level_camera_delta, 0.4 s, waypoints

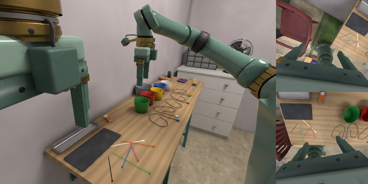R 26 158 535, 0 100 0, 27 0 96, 91. L -101 125 132, 0 100 0, 30 0 95, 110. Camera 408, 2 37 93, 100 -4 0

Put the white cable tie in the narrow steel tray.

R504578475499476500463 L500500500
